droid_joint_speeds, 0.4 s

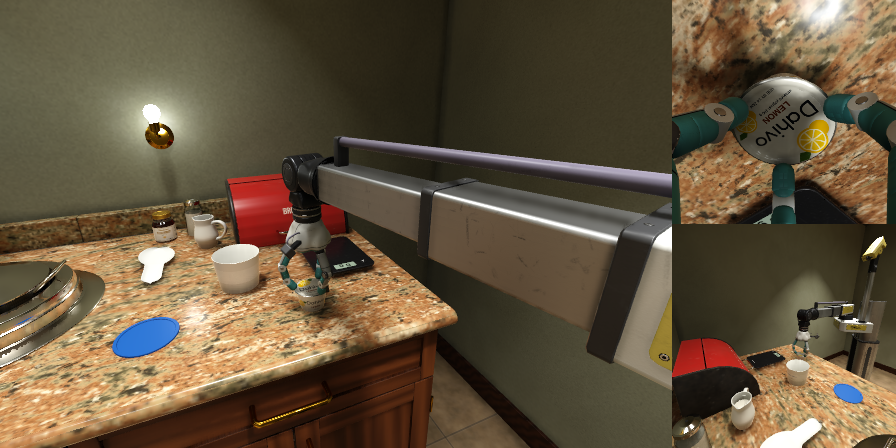R joints -57 148 213 0 -90 -6, 488 671 961, 0 0 -100, 45 89 0, 60, tips 0 -36 146, 34 19 147, -34 19 147. Torso joints 726. Camera -63 361 1330, 86 38 -35, 40 -92 -3

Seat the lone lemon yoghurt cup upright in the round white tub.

[0.00, -0.001, -0.001, 0.00, 0.00, 0.00, 0.68, 0.000, 0.000, 0.000, 0.000, 0.000, 0.000, 0.000, 0.000, 0.000, 0.046]
